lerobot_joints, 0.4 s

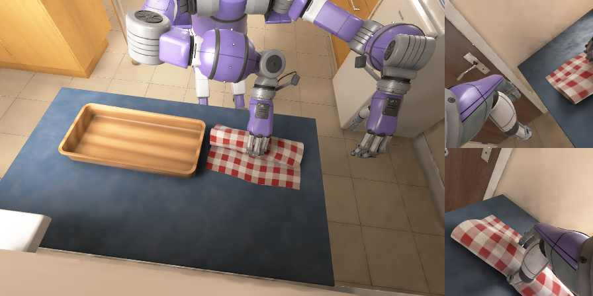R joints 138 15 -102 103 -120 88 -75, 562 18 38, 7 -3 -100, 96 -25 8, 57, tips 15 10 125, 21 81 125, 4 82 125, -13 82 122. L joints 108 52 -48 91 70 -82 13, 623 263 109, 1 0 -100, -95 31 -1, 70, tips 15 -4 124, 21 -89 125, 4 -89 126, -13 -90 122. Torso joints 287. Base. Camera 874 -166 597, -48 12 -87, 15 99 5
{"right_j1.pos": 137.9, "right_j2.pos": 14.8, "right_j3.pos": -102.5, "right_j4.pos": 102.7, "right_j5.pos": -120.4, "right_j6.pos": 88.4, "right_j7.pos": -74.9, "right_grip.pos": 59, "right_thumb_x.pos": 15.0, "right_thumb_y.pos": 9.6, "right_thumb_z.pos": 124.6, "right_index_x.pos": 20.7, "right_index_y.pos": 81.0, "right_index_z.pos": 125.1, "right_middle_x.pos": 4.0, "right_middle_y.pos": 82.2, "right_middle_z.pos": 125.1, "right_ring_x.pos": -12.8, "right_ring_y.pos": 82.3, "right_ring_z.pos": 121.5, "left_j1.pos": 108.2, "left_j2.pos": 51.7, "left_j3.pos": -47.9, "left_j4.pos": 91.3, "left_j5.pos": 69.9, "left_j6.pos": -82.1, "left_j7.pos": 12.9, "left_grip.pos": 73, "left_thumb_x.pos": 14.8, "left_thumb_y.pos": -4.3, "left_thumb_z.pos": 124.4, "left_index_x.pos": 21.3, "left_index_y.pos": -88.9, "left_index_z.pos": 125.5, "left_middle_x.pos": 3.6, "left_middle_y.pos": -89.4, "left_middle_z.pos": 125.6, "left_ring_x.pos": -12.6, "left_ring_y.pos": -89.7, "left_ring_z.pos": 121.8, "t1.pos": 287.2, "forward.pos": 0.0, "left.pos": 0.0, "turn_left.pos": 0.0}

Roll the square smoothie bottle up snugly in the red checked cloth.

{"right_j1.pos": 137.6, "right_j2.pos": 14.7, "right_j3.pos": -102.7, "right_j4.pos": 102.6, "right_j5.pos": -120.8, "right_j6.pos": 88.1, "right_j7.pos": -74.7, "right_grip.pos": 38, "right_thumb_x.pos": 14.9, "right_thumb_y.pos": 12.2, "right_thumb_z.pos": 124.7, "right_index_x.pos": 20.7, "right_index_y.pos": 77.2, "right_index_z.pos": 125.4, "right_middle_x.pos": 3.9, "right_middle_y.pos": 76.0, "right_middle_z.pos": 125.5, "right_ring_x.pos": -12.8, "right_ring_y.pos": 72.0, "right_ring_z.pos": 121.6, "left_j1.pos": 108.2, "left_j2.pos": 51.7, "left_j3.pos": -47.9, "left_j4.pos": 91.2, "left_j5.pos": 69.9, "left_j6.pos": -82.1, "left_j7.pos": 12.9, "left_grip.pos": 73, "left_thumb_x.pos": 14.8, "left_thumb_y.pos": -4.1, "left_thumb_z.pos": 123.9, "left_index_x.pos": 21.3, "left_index_y.pos": -88.9, "left_index_z.pos": 125.5, "left_middle_x.pos": 3.6, "left_middle_y.pos": -89.5, "left_middle_z.pos": 125.6, "left_ring_x.pos": -12.6, "left_ring_y.pos": -89.9, "left_ring_z.pos": 121.8, "t1.pos": 287.3, "forward.pos": 0.0, "left.pos": 0.0, "turn_left.pos": 0.0}
